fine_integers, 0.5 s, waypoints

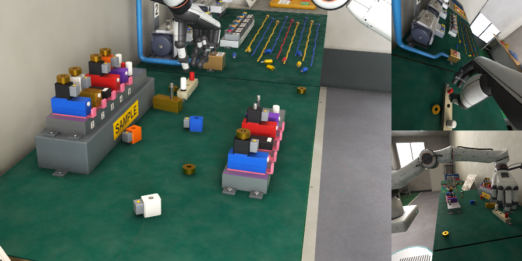R 751 -234 74, -1 0 -100, -36 -93 0, 28, tips 21 42 177, 33 91 178, 9 91 178, -14 57 94, -30 55 85. Base. Camera 350 1157 517, 24 -88 -41, -96 -27 2
75146,-23446,7426,30865,-5766,-92,2839,2136,4159,17653,3338,9122,17754,887,9134,17756,-1388,5722,9368,-3039,5545,8476,0,0,0

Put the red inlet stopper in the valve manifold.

75268,-23389,4632,30895,-5769,98,2853,2178,4179,17629,3336,9128,17752,885,9210,17765,-1425,5747,9390,-2991,5524,8518,16,0,0
